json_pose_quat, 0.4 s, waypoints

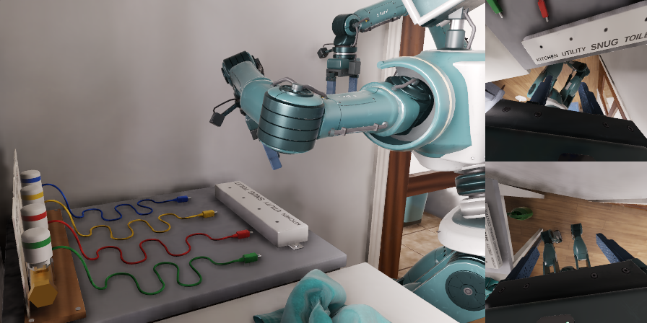R 342 -87 236, 0 0 -100, 0 -100 0, 110. L 281 308 158, -23 -30 -93, 65 -75 8, 51. Base. Camera -273 1049 418, 63 -72 -28, -75 -66 0
{"right": {"position": [0.342, -0.087, 0.236], "rotation": [0.000, -1.000, 0.000, 0.000], "gripper": 0.110}, "left": {"position": [0.281, 0.308, 0.158], "rotation": [0.102, 0.922, 0.336, -0.161], "gripper": 0.051}, "base": [0.000, 0.000, 0.000]}

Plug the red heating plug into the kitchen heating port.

{"left": {"position": [0.295, 0.367, 0.102], "rotation": [0.134, 0.859, 0.446, -0.213], "gripper": 0.034}}
